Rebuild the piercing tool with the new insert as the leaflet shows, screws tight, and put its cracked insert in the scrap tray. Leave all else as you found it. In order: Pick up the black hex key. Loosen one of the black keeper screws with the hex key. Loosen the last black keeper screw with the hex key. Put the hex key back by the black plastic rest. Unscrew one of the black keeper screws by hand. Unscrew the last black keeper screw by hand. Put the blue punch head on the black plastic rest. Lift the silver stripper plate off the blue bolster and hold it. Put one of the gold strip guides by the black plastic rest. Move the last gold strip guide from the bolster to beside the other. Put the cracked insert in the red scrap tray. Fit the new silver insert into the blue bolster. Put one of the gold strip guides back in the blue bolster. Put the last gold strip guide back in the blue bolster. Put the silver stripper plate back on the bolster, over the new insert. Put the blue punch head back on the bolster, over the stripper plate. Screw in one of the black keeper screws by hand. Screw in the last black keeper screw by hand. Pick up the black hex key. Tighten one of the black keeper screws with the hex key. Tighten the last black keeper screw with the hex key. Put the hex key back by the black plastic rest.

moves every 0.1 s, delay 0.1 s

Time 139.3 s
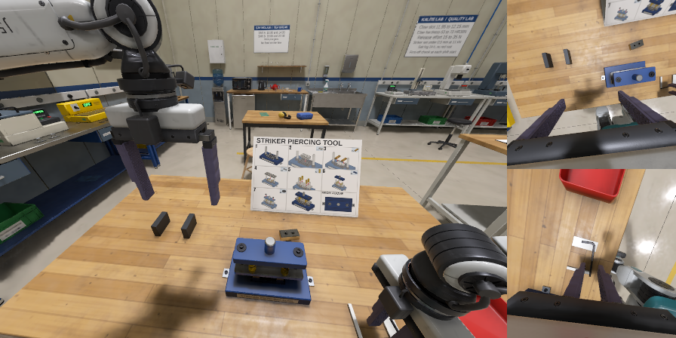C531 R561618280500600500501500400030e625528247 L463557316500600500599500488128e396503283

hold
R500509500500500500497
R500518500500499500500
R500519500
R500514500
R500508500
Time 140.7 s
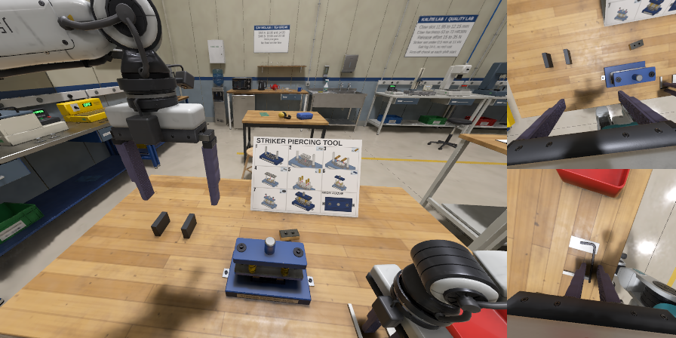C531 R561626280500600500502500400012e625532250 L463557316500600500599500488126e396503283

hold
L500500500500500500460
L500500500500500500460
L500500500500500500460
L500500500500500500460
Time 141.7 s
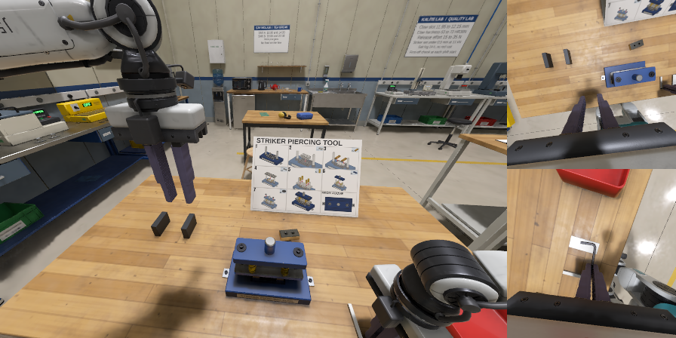C531 R561626280500600500502500400004e625532250 L463557316500600500599500488028e396503283

R500477500
R497464501500505501500
R493456502500515504500
R489460504499525507500
R485471505498533509500
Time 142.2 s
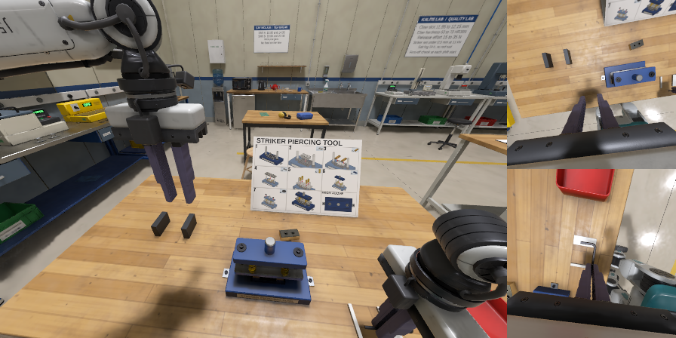C531 R559608281494600501481500402004e627527243 L463557316500600500599500488028e396503284

R483481506497537510500 L503499499500494499500
R482485507496539511500 L507498497499482496500
R482486507494539511500e501497495 L512497494498472494500
R482486507493538512500e500498495 L515496492497465492500
R482486507491537512500e501498495 L516495491496461492500
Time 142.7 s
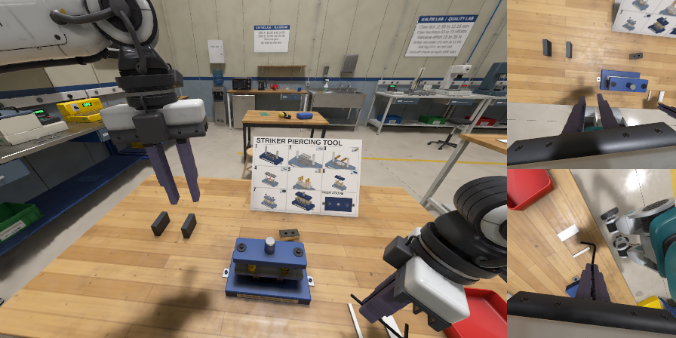C531 R549598285476597503423482439004e627526240 L467556314508600499596492525028e395502282

R482486506490537512500 L517495492494460492500
R483486506488537511500 L517495492493460492500e496493491
R483486507487536512500 L517496492492461491500e496493490
R482485507485535512500 L517495491490461491500e496494490
R482485506484535512500 L517495491489461492500
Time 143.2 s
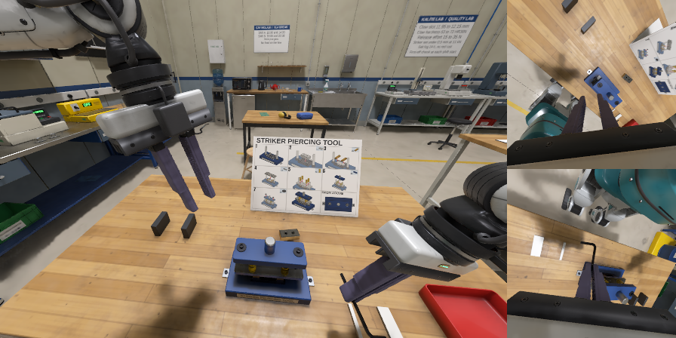C531 R540591289457590505410456508004e628525239 L476553309525597497551489585028e394498277

R483485507483534512500 L516495492488462492500
R483485507482533513500 L516495492486462492500
R483485506480532513500 L517495492485462492500e498493491
R483485506478532512500 L517495492484463493500e499492489
R483485506477531512500 L517494491483464493500e498493490
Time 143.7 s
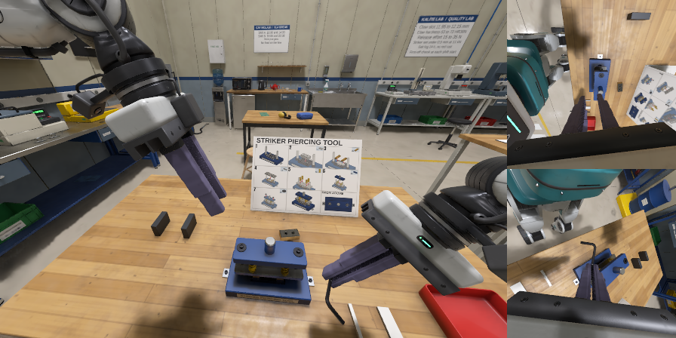C531 R530582292440580507447454572004e628525239 L486551305540591496482513597028e392495272

R483485506476530513500 L516494491481464492500
R484484506475529513500 L516494492480465492500e495501496
R484485506475527513500 L516495492479466493500e496502497
R486487506478523511500 L517495492478466494500e496503499
R490490504483516508500 L517495492477466494500e497502499
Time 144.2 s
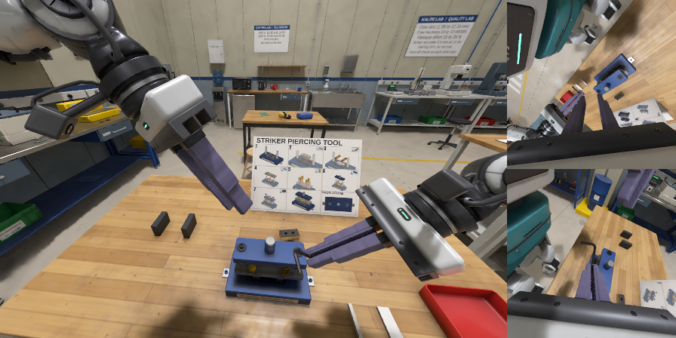C531 R522574296426567509501488599004e627523240 L494548300555583494432549555028e391495270

R494494503489509505500 L522502492478470494500e502497499
R497497501495504503500 L530515492480475494500
R499499500498502502500 L530522494486483496500
L522521496494492498500
L513514498
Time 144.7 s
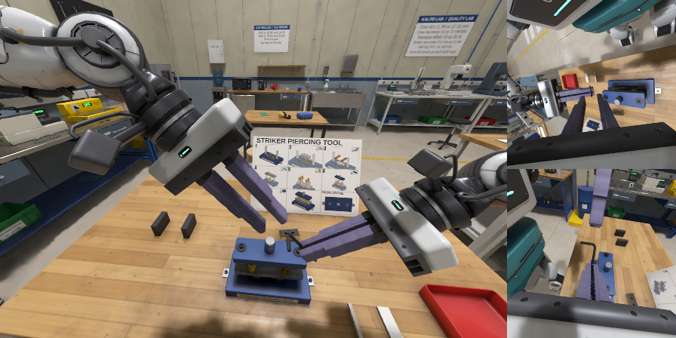C531 R520572297423563509511500599004e627523240 L508555296564577493424564508028e396492272

L506507499
L502503500500500500500
L501502500
hold
hold
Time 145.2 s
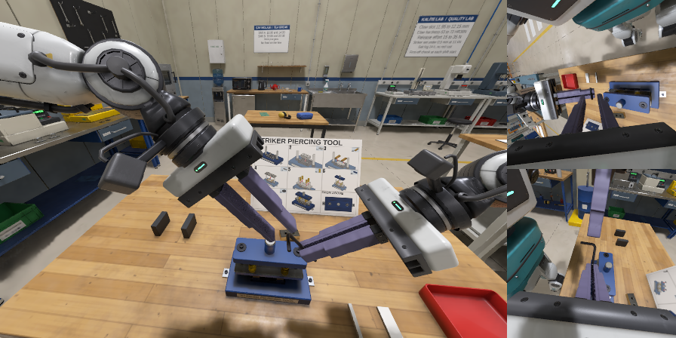C531 R520573297423563509511499599004e627523240 L510557296564577493424564508028e398492274

hold
L510512500
L519524499
L521526499
L516520499
L508511499
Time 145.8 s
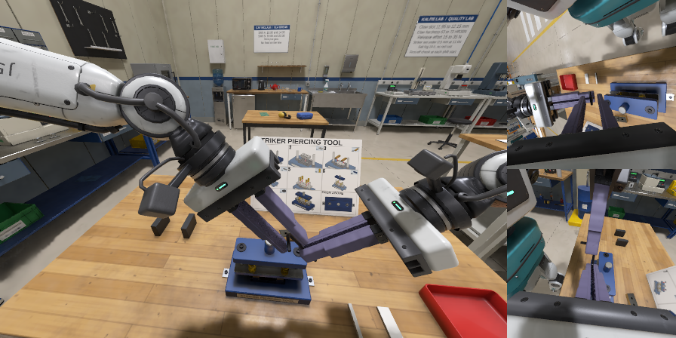C531 R520573297423563509511499599004e627523240 L517566295564577493424564508028e406491279

hold
hold
L500499500500500500471
hold
L500500500
hold
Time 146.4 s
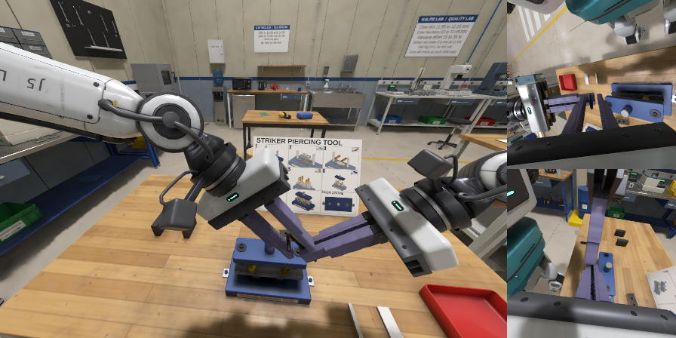C531 R520573297423563509511499599004e627523240 L518567295564577493424564508028e407491280

hold
hold
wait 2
R500499500500501500540
hold
hold
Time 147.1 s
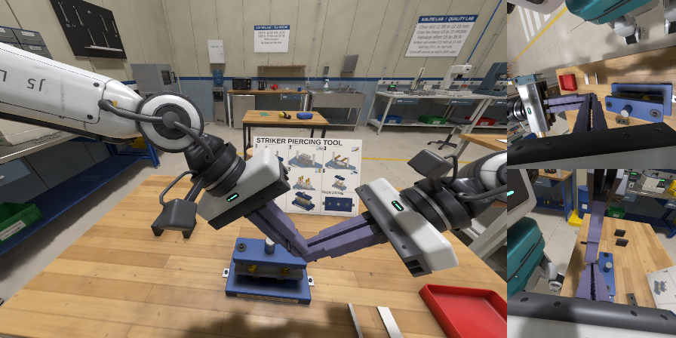C531 R520572297423564509511499599004e627523240 L518567295564577493424564508004e407491280

hold
hold
hold
hold
hold
R504497500
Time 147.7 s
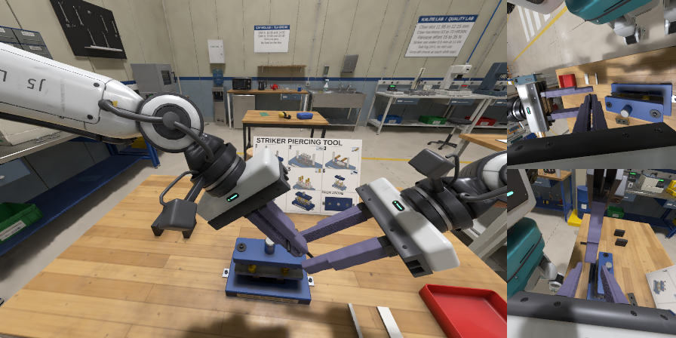C531 R520572297423563509512499599044e627523240 L518568295564577493424564508004e407491280

R513490499
R517486498
R515488498
R510492499
R505495500
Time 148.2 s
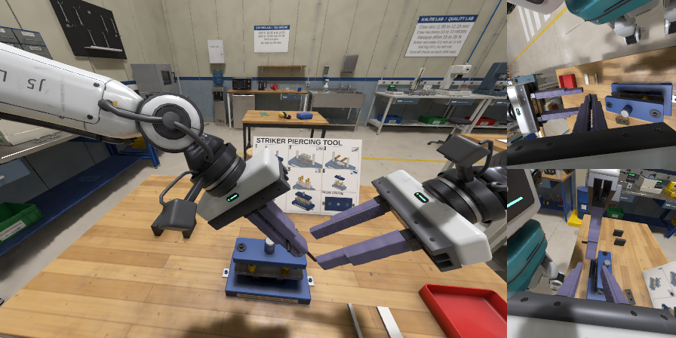C531 R527567296423563510512499599044e629525234 L518568295564577493424564508004e407491280

R502498500
R501499500
hold
hold
hold
R512499498e503502490 L501501502510511502500
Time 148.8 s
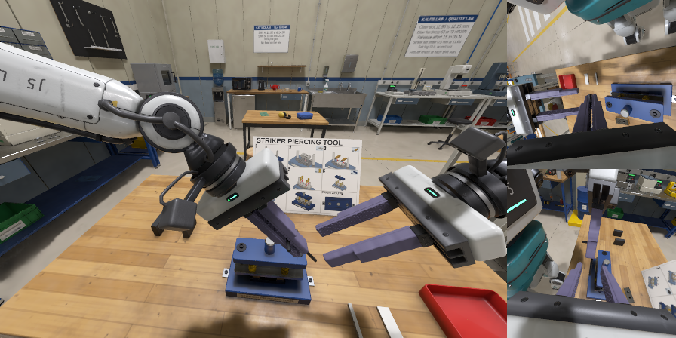C531 R527566296423563509512499599044e629525233 L518568295564577493424564508004e407491280

R526499496 L503502505520524504500
R537498494 L504502507526533505500
R542498494 L504503507528539506500
R544498493 L504504508528542506500e515508514
R544498493499499499500 L504504508527543506500
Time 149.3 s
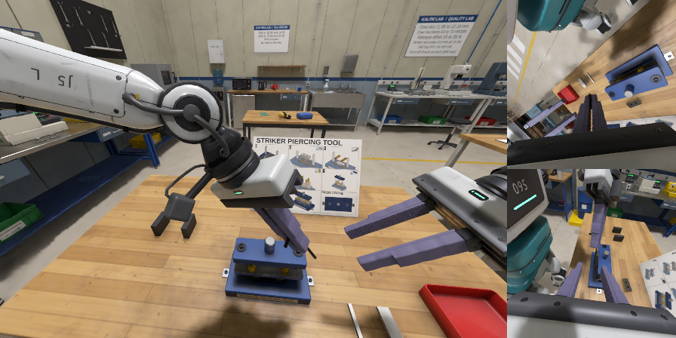C531 R544565293423563510512499599044e633534220 L520569298554584494442542570004e413494286

R544498493 L504503508526544507500
R541498494 L504503508525545507500
R532499495 L504503508523546507500e519509513
R522499496 L503502508521546507500e520508512
R512499498 L503502508519547507500e521509512
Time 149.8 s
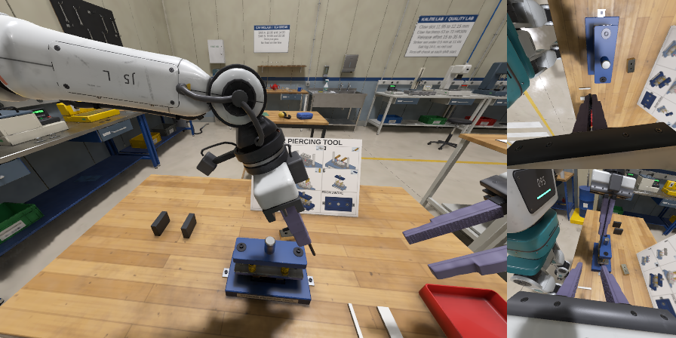C531 R565564289423563509511500599044e633541212 L522570302538592496518497598004e423500293

L503503508518548507500e522510511
L504503508516549508500e523510509
L504503508514549508500e524510508
L504503508513549508500e524510507
L503502508512550508500e524509506
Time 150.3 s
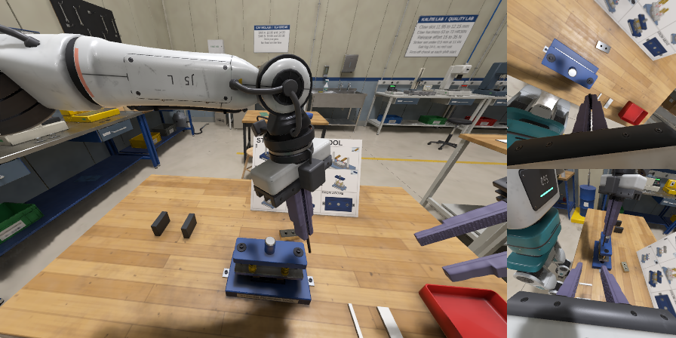C531 R567564289423564508511500599044e633541212 L524572307522598497589481542004e436505298

L503502508509550508500e524509505
L503502508507550508500e525509503
L504502508506551508500e526509502
L504503507505548508500
R500500500 L502508505503535506500
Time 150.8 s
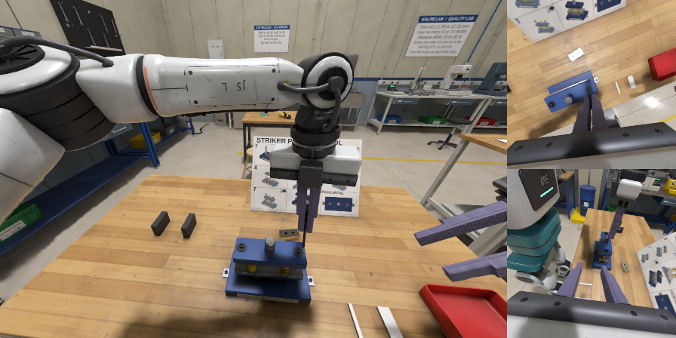C531 R567564289423564508511500599044e633541212 L526573311505600499586495449004e449511300

L501513503501521504500
L500511502501510502500
L500506501
L500502500
L500501500
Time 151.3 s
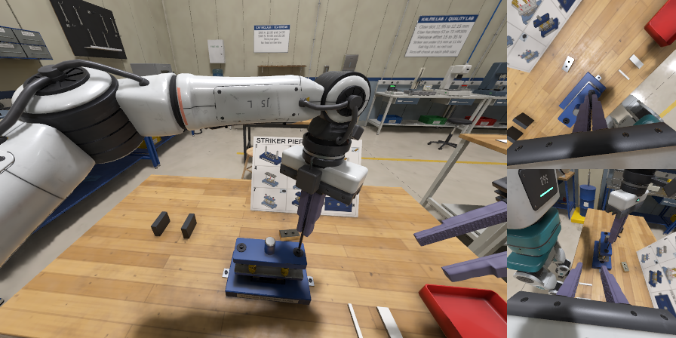C531 R567564289423564508511500599044e633541212 L526578312500600500569501427004e452513301

hold
hold
hold
L500502500500497500500
L500503501500494500500
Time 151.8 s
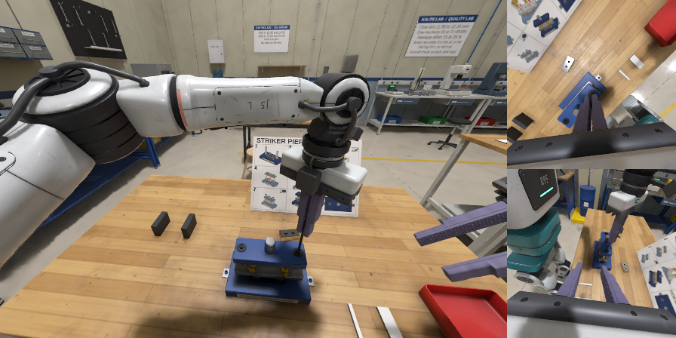C531 R567564289423564508511500599044e633541212 L526578312500600500571501430004e452514301

L500504501499493499500
L500503500499494499500
L499503500500494500500
L499503500500493500500
L499504500500489500500
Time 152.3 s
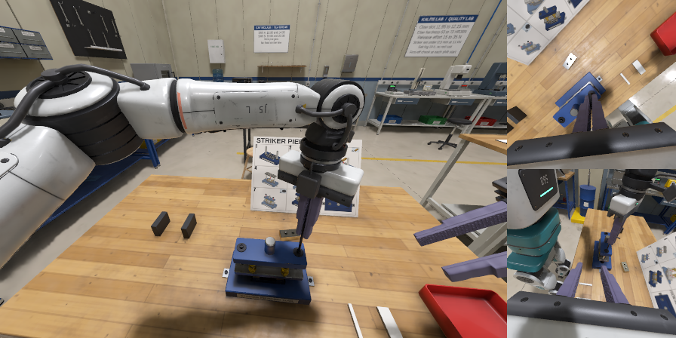C531 R567564289423564508511500599044e633541212 L526580313500600500579499438004e451514301

L499504501500485500500
L499503500500479500500
L499503500499473500500e500494497
L499503500499470500500
L498503500500468500500
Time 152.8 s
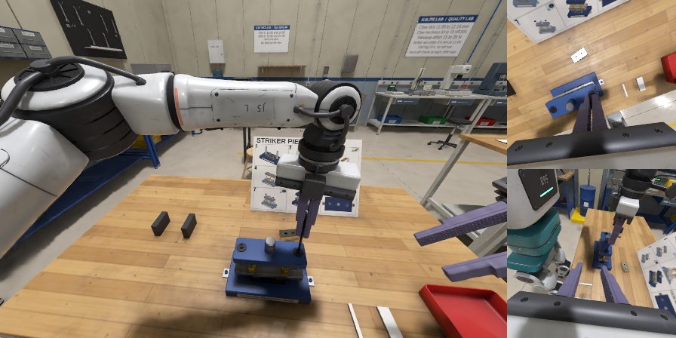C531 R567564289423564508511500599044e634541212 L525580313500600499597499476004e451511300

L498503500500467500500
L498501500499467500500
L499501499499467500500
L499501499500466500500
L499501499500466500500e500490495
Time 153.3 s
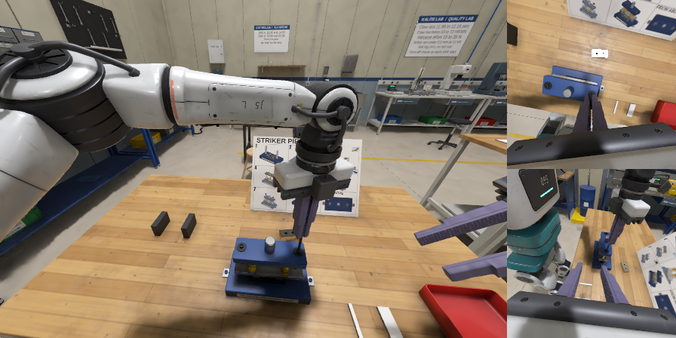C531 R567564289423564508511500599044e634541212 L524581313500600500593500537004e451508299

L499501499500465500500
L499501498500462500500
L499501498500458500500
L499501497500453500500e501488492
L499501497500448500500
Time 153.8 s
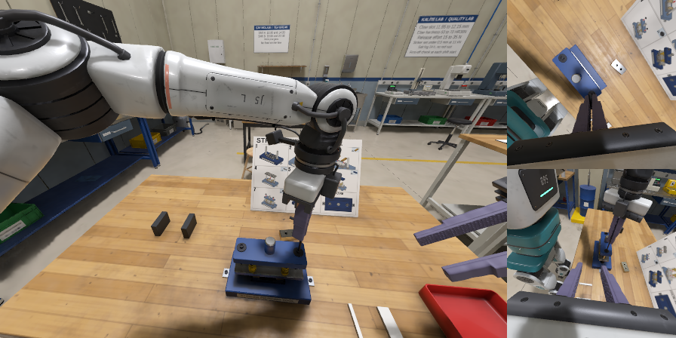C531 R567564289423564508511500599044e634541212 L523581312500600500542500591004e451503295

L500501497500446500500e504485489
L500501497499446500500
L501501497500446500500
L502501497500446500500e509485485
L502501497500446500500
